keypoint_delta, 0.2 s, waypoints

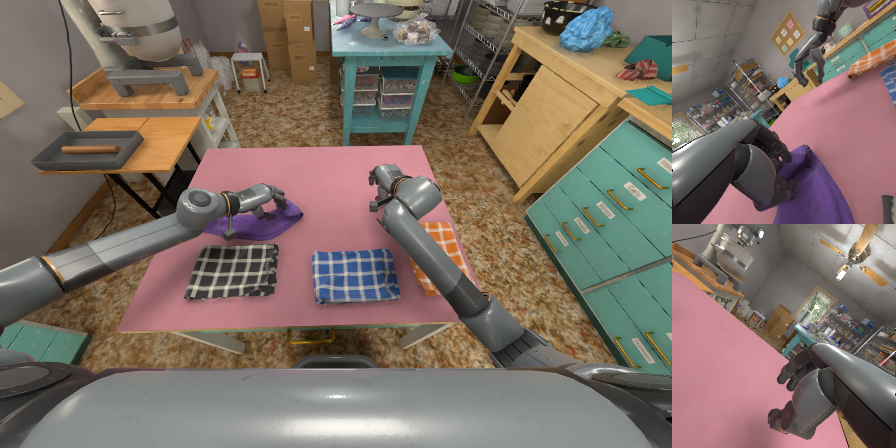R 123 490 479, -10 93 35, -15 -36 92, 36, tips 17 21 123, 26 72 125, 6 73 125, -15 73 121. L -179 531 431, 28 92 26, -67 38 -64, 25, tips 17 -26 124, 25 -68 124, 6 -68 125, -14 -68 121. Base. Head 0 54. Camera 693, 0 81 58, 100 0 0

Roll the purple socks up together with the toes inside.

R500500500501502496500498504t500501500i500500500r500500500 L513486512480505481488511489t500502500i500498500m500499500r500498500 B500500500 E500499
